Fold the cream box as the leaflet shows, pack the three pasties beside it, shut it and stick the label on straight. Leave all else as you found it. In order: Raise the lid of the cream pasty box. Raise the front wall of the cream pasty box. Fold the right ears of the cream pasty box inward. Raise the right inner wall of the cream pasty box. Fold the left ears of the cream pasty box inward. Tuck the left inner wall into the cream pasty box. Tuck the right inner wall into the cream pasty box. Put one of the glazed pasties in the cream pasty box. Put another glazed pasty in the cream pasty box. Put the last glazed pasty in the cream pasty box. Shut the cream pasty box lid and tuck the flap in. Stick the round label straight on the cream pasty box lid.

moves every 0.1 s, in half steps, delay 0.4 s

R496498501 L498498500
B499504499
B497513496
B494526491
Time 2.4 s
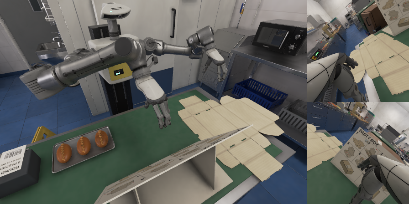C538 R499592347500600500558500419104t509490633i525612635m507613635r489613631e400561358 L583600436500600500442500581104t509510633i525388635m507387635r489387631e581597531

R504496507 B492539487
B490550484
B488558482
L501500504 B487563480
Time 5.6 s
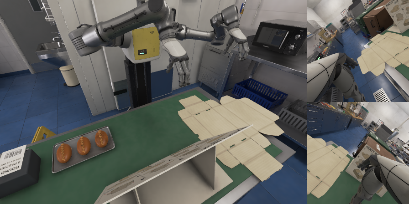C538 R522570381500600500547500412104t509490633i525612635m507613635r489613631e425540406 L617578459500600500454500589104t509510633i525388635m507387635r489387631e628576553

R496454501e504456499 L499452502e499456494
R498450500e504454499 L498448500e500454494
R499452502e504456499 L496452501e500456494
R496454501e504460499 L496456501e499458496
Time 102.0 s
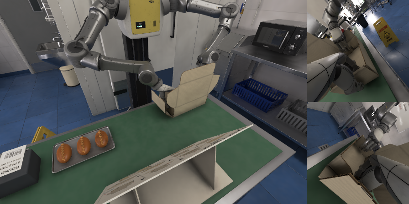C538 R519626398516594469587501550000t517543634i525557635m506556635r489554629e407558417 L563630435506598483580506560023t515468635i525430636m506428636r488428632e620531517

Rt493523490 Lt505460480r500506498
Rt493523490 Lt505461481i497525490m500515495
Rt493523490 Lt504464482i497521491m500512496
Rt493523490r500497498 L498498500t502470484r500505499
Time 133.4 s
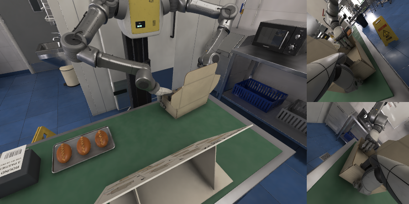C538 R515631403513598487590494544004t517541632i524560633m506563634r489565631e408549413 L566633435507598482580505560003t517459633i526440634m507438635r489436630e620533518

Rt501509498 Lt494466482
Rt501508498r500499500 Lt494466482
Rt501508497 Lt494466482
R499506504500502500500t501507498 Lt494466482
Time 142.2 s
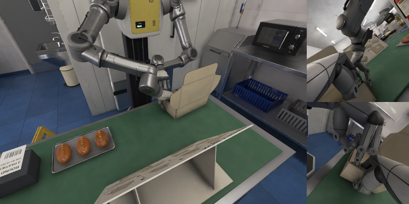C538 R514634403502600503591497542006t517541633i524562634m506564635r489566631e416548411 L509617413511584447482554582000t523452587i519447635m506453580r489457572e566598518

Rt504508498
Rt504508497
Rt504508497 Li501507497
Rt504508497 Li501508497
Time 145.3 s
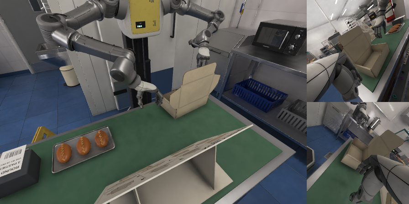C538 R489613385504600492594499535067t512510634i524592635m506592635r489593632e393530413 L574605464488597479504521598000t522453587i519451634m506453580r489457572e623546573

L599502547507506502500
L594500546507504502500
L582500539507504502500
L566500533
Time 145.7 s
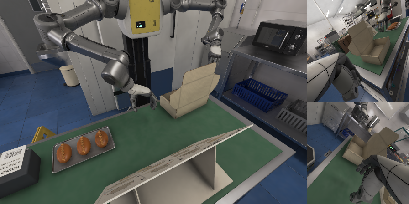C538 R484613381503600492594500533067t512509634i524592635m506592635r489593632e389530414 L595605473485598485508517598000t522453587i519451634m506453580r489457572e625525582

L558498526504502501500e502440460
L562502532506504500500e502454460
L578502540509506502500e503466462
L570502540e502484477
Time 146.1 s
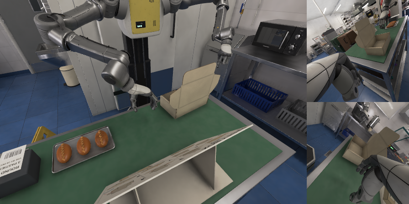C538 R484613381503600492594500533067t512509634i524592635m506592635r489593632e389530414 L613605481483598489511513598000t522453587i519451634m506453580r489457572e626508581

L537502526504502501500e502496485
Le502500491
L496498501
L496498501502500500500
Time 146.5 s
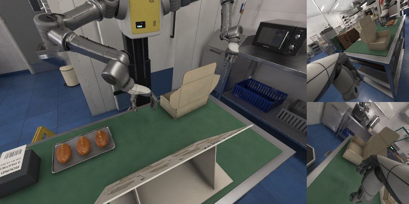C538 R484613381503600492594500533067t512509634i524592635m506592635r489593632e389530414 L628605488482598493513510599000t522453587i519451634m506453580r489457572e626497576

hold
hold
hold
hold
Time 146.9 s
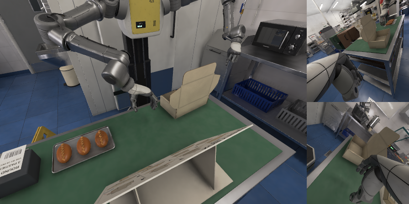C538 R484613381503600492594500533067t512509634i524592635m506592635r489593632e389530414 L630606490481598494514509599000t522453587i519451634m506453580r489457572e626496575

hold
R496498501 L497498497
hold
R496498501
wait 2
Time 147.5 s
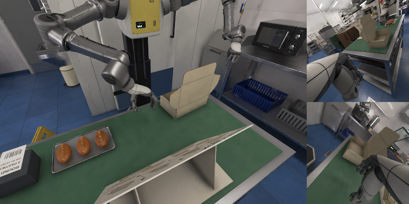C538 R484613381503600492594500533067t512509634i524592635m506592635r489593632e389530414 L630606490481598494514508599000t522453587i519451634m506453580r489457572e626496574

B500499500
B500493500
B500480500
B500465500
B500453501
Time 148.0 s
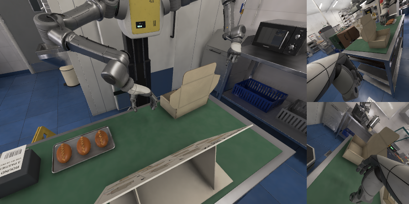C538 R484613381503600492594500533067t512509634i524592635m506592635r489593632e389530414 L630606490481598494514508599000t522453587i519451634m506453580r489457572e626496574

B500444501
B500437501
B501434501
B501436501
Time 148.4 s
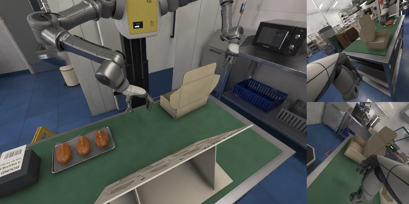C538 R476613377502600492594501534067t512510634i524592635m506592635r489593632e383530411 L623606486481598494514509599000t522453587i519451634m506453580r489457572e619496571

L500500502 B500442501
B500451500
B500463500
B500476500
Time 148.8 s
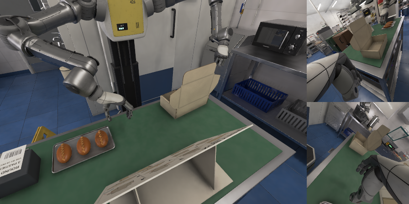C538 R453613364503600492594500534067t512509634i524592635m506592635r489593632e361530399 L599605474482598494514508599000t522453587i519451634m506453580r489457572e597496560

hold
hold
hold
hold
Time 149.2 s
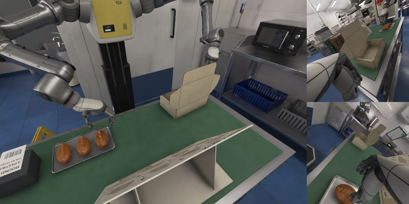C538 R436613355504600492594499534067t512509634i524592635m506592635r489593632e344530390 L582605465482598495514508599000t522453587i519451634m506453580r489457572e579496550

hold
hold
hold
hold
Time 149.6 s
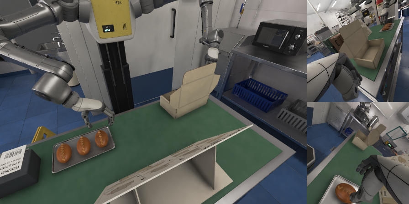C538 R437613356503600492594500534067t512509634i524592635m506592635r489593632e341530388 L583606465481598494513508599000t522453587i519451634m506453580r489457572e577496549

hold
Li499497501
Lt499499510i499486504m500500507r500500502
Lt495511535i497466506m499494527r500500519
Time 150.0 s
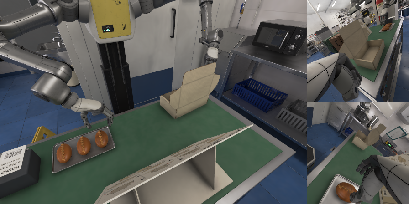C538 R436613355503600492594500534067t512509634i524592635m506592635r489593632e341530388 L582606464482598494514508599000t522453587i519451634m506453580r489457572e577496549

Lt489538546i504449502m499467547r499483546
Lt488556533i504455498m500442545r498450555
Lt492541513i506470495m501444525r498436537
Lt496522499i504487497m501469506r501449512
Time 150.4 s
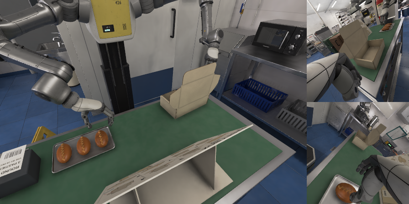C538 R436613355503600492594500534067t512509634i524592635m506592635r489593632e341530388 L582606465481598494514508599000t522452593i518443636m506453585r489457573e577496549

Lt499508498m501487500r502478500
Lr501490499
Lt500500499i501502501m500501500r500500499
R492514494500496500500 Lt501494501i500505501m500507500r500504500
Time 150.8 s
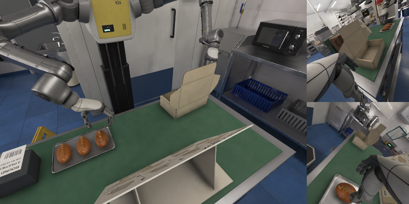C538 R436613355503600492594500534067t512509634i524592635m506592635r489593632e341530388 L582606465481598494514508599095t510504635i523391636m506395636r487403633e577496549

R486536485500490500500 Lt501491501i500508501m500510500r500509500
R485548483500488500500 Lt502489501i500509500m500510500r500510500
R490546486500492500500 Lt502489500i500510499m500510500r500511500
R492542492500496500500 Lt502490500i500509500m500511500r500511500
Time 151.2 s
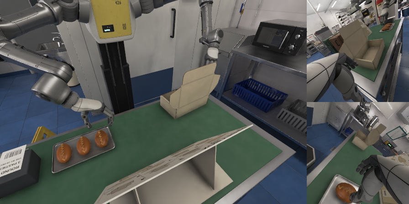C538 R436613355503600492594500534067t512509634i524592635m506592635r489593632e341530388 L582606465481598494514508599102t509508633i525389635m506390635r488390631e577496549

R495538497 Lt502491500i500509500m500511500r500511500
R496536501 Lt502490500i500510500m500511500r500511500
R499536502 Lt502490500i500510500m500511500r500511500
R499526502 Lt502491500i500510500m500511500r500510500
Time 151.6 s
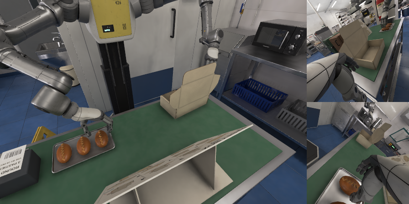C538 R434623352503600492592500540067t512509634i524592635m506592635r489593632e344536388 L582606465481598494514508599076t511494634i525402635m506403635r489403631e577496549

Lt502491500i500510500m500511500r500510500
Lt501491500i500511500m500505500r500505500
Lt500497500i500506500m500503500r500504500
Lt500497500i500504500
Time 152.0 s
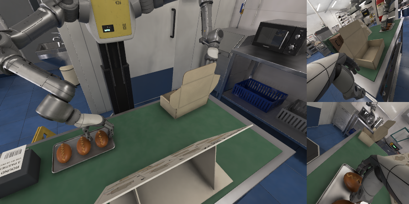C538 R434630352504600493591500541067t512509634i524592635m506592635r489593632e347541389 L582606465481598494514508599051t513483634i525414636m506418636r489417631e577496549

R498498500t500501500i500499500 Li500503499m500502499
Rt501505500i500496500m500496500r500497500 Lt501488497i500508498m500504498
Ri500495500m500495500r500496500 Lt500498500i500501500m500501500
Rt501505500i500495500m500495500r500496500 Li500498501m500499501
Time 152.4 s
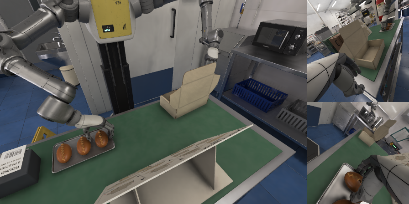C538 R434631352504600492591500541067t512509634i524592635m506592635r489593632e347542389 L582606465481598494514508599033t514475634i525425636m506425636r489425631e577496549

Rt501504500i500495500m500495500r500495500
Rt501504500i500495500m500495500r500495500
Rt501504500i500495500m500495500r500495500 Lt500501500
Ri500495500m501500500r500495500
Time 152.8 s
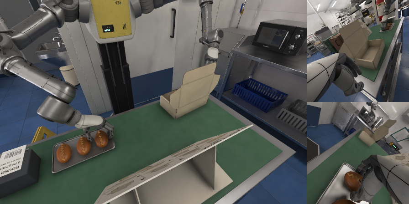C538 R434631352504600492591500541059t513514634i524588635m506588635r489590632e347542389 L582606465481598494514508599024t515469633i525429635m506428635r489426631e577496549

Rt500499500i500495500r500494500
Rt500502500i500499500m500499500r500494499
Rt500507499i500498499m499497499
Rt501512498i500496499m499496499r500498500
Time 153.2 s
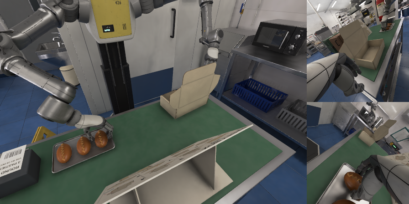C538 R434631352504600492591500541051t513517634i524583635m506584636r489584632e347542389 L582606465481598494514508599029t515472634i525427636m506427636r489426631e577496549

Rt501512498i500495499m500496499
Rt501511498i500494499m500495499r500499500
Rt500511499i499493499r500498499
Rt500510499
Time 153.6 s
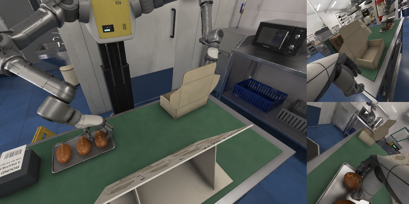C538 R434631352504600492591500541049t513517634i525582635m506584635r489578631e347542389 L582606465481598494514508599029t515472634i525427636m506427636r489426631e577496549

Rt500510499m500495499
Rt500511499
R500472502t500511499e500480494
R503428505t500511498e491452490
R511398510t500511498i500493499m500495499
R519400516t500511498
